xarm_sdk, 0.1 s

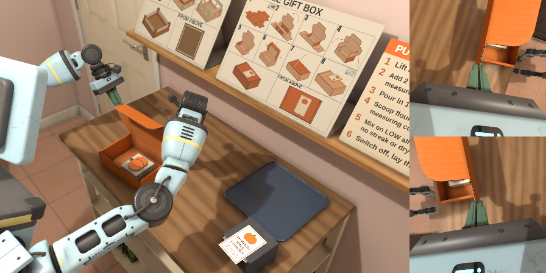R 673 -147 1045, 6 44 -89, 100 -1 7, 2. L 675 152 1046, 6 -44 -89, -100 1 -7, 2. Base. Camera 31 -830 1815, 59 51 -63, 65 -76 0
right.set_servo_cartesian([673.3, -147.4, 1045.3, 175.7, -26.3, 91.6])
right.set_gripper_position(14)
left.set_servo_cartesian([675.5, 152.0, 1046.2, -175.6, -26.2, -92.5])
left.set_gripper_position(14)
base.move(0.0, 0.0, 0.0)

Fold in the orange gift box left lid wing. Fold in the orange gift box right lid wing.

right.set_servo_cartesian([670.4, -146.9, 1045.3, 175.3, -26.6, 88.1])
right.set_gripper_position(0)
left.set_servo_cartesian([673.3, 151.6, 1046.2, -175.2, -26.6, -88.9])
left.set_gripper_position(0)
